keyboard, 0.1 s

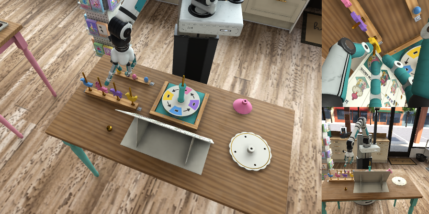R -177 800 742, -8 99 8, 94 11 -33, 24, tips 0 -20 146, 110 -36 132, 12 16 147, -12 17 147, -108 -35 134. Base. Camera 1061, 0 83 55, 100 1 0

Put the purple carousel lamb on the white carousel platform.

> a20 f11 k2 e4 l1
